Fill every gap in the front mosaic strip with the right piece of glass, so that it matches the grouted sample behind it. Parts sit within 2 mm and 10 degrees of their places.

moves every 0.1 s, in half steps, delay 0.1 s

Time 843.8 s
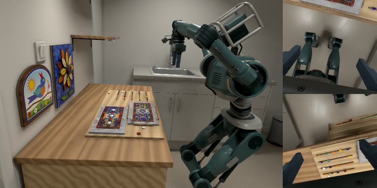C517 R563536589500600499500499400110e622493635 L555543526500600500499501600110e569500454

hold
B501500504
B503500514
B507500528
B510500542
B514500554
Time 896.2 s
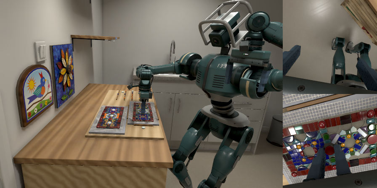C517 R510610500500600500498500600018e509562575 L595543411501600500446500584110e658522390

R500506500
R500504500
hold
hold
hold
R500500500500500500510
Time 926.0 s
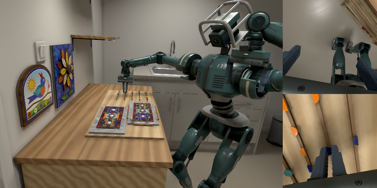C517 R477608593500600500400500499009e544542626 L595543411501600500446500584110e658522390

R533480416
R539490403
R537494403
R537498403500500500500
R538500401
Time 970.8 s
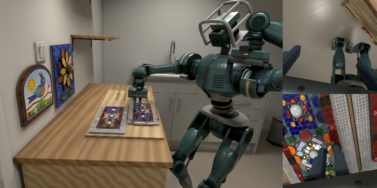C517 R501609509500600499400500501017e511562584 L595543411501600500446500584110e658522390

R494474534
R485478567
R480484595
R478492610
R478496610
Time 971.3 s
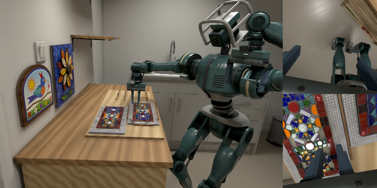C517 R497603528500600499400500501025e518556600 L595543411501600500446500584110e658522390

R476500608501498498500
R476500608
R476500608
R476500610
R476500608
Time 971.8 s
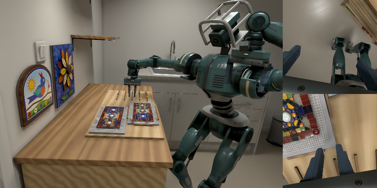C517 R491603555500600499400500500025e531549616 L595543411501600500446500584110e658522390

R476500608500498500500
R478502610
R475502612e546480527
R476500610
R477502606
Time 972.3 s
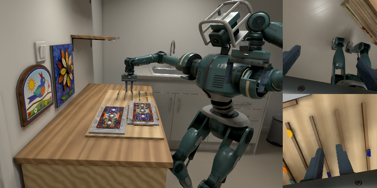C517 R484603584500600499400500500025e545541626 L595543411501600500446500584110e658522390

R478506610
R477510606500498500500
R478510590
R483512568
R491510543
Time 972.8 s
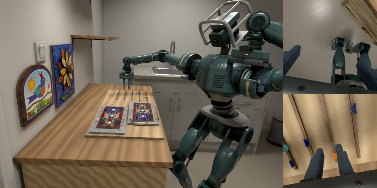C517 R477605612501600499400501499025e550539628 L595543411501600500446500584110e658522390

R495508522
R497504510
hold
R500500500
hold
R500502500500500500496
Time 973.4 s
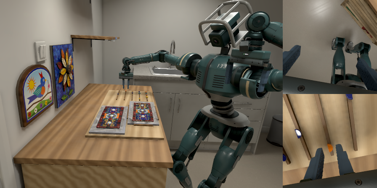C517 R477606615501600500400501499025e549539628 L595543411501600500446500584110e658522390

R499512502502500501500
R499524504
R499526502
R499520502
R500510500
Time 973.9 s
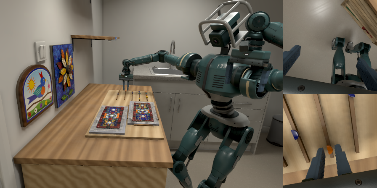C517 R477611616500600500400500499021e549539628 L595543411501600500446500584110e658522390

R502504501502500501500
hold
hold
hold
R498500499500500500480
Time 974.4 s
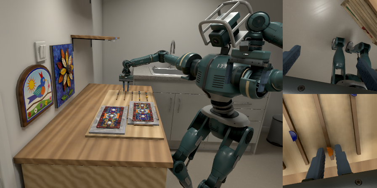C517 R477612616500600501400500499021e549539628 L595543411501600500446500584110e658522390

hold
R500500500
hold
hold
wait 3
R500488500
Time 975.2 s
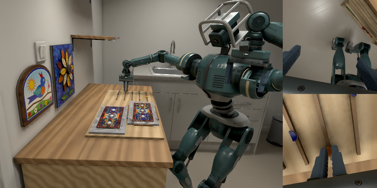C517 R477612616500600501400500499010e549539628 L595543411501600500446500584110e658522390

R501476498
R506468487
R512468468e513502506
R526472437
R536478413
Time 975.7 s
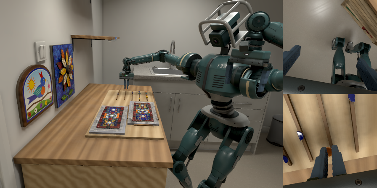C517 R478606613500600501400500499010e550539629 L595543411501600500446500584110e658522390

R542488400
R543496398
R541500396
R541500396
R541500396500502500500
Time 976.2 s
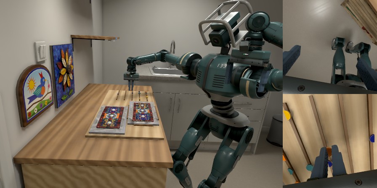C517 R489603587500600501400500499010e551538629 L595543411501600500446501584110e658522390

R541500398
R541500398
R541500398
R541500398
R543500398
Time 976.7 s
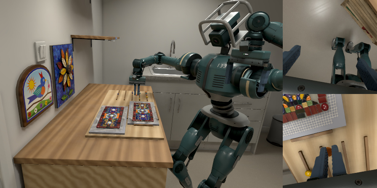C517 R500603560499600501400499499010e540544623 L595543411501600500446501584110e658522390

R541500398
R540502399500502500500
R538502399e431538419
R540504401e437530415
R534504414
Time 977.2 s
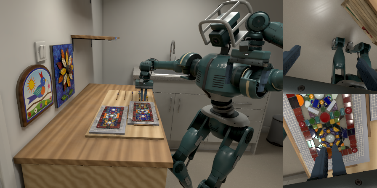C517 R513603530500600501400500500010e519556601 L595543411501600500446501584110e658522390

R527504435
R517504459
R509504478
R503502490
hold
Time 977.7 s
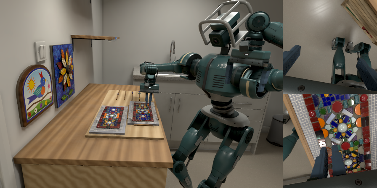C517 R518604517500600501400500500010e514560591 L595543411501600500446501584110e658522390

hold
R500512500
R501522498498500499500
R501526496
R499522496498500499500
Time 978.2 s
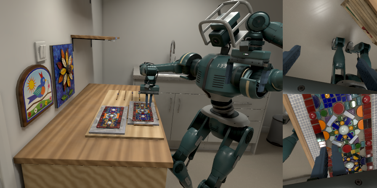C517 R518606517500600501400500500010e514561591 L595543411501600500446500584110e658522390

R501516498
R501510498
R500506500
R500504500
hold
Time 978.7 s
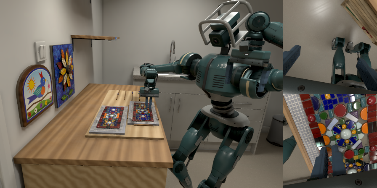C517 R518610516501600500400501500010e514562591 L595543411501600500446500584110e658522390

hold
R500500500
hold
R500500500500500500510
R500500500500500500506
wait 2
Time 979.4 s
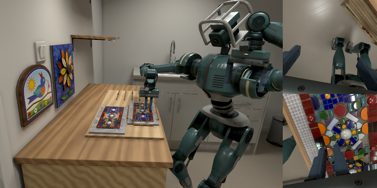C517 R518611516500600500400500500016e514562591 L595543411501600500446500584110e658522390

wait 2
R500488500
R501476503500500500509
R500472515
R500474532
R502478561
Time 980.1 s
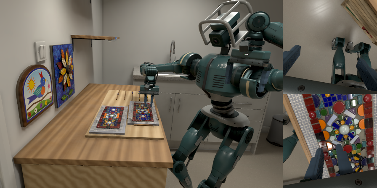C517 R518606518500600500400500500025e514561592 L595543411501600500446500584110e658522390

R504484587
R503492602
R503498604
R503500602
R501500601500498500500
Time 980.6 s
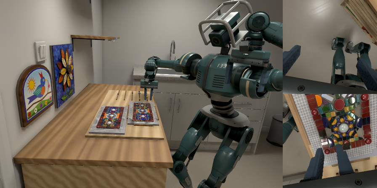C517 R519603542500600499400500500025e529551614 L595543411501600500446500584110e658522390

R503500604
R503500602e609448553
R503500602501500498500e607452540
R501502601e602454528
R501506603e593456517
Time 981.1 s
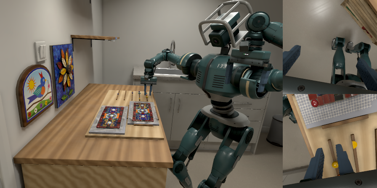C517 R519603569500600499400500499025e556536631 L595543411501600500446500584110e658522390

R502510599500498500500e585468510
R502510585
R501512563
R500510540
R499508523
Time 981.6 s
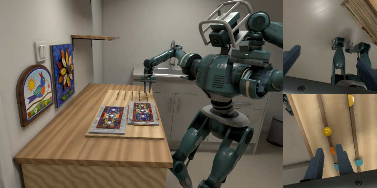C517 R519606591500600499400500499025e576528634 L595543411501600500446500584110e658522390

hold
hold
hold
R499514502500500500496
R499526504502500501500
